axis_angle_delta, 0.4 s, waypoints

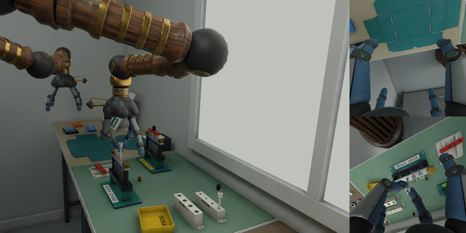R 536 -187 206, 0 0 -100, 97 -23 0, 8, tips 0 -14 177, 115 0 177, 0 14 177, -115 0 177. L 823 446 240, 0 0 -100, 0 -100 0, 195, tips 0 110 179, 110 0 179, 0 -110 179, -110 0 179. Camera -233 -817 520, 87 46 -20, 47 -88 4

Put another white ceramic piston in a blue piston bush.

right position: -0.1 0.0 -3.4; gripper: 0.0; thumb: 0.0 2.2 -1.5; index: 0.0 0.0 0.0; middle: 0.0 -3.1 -2.4; ring: -0.1 0.0 0.0
left position: 0.0 0.0 0.0
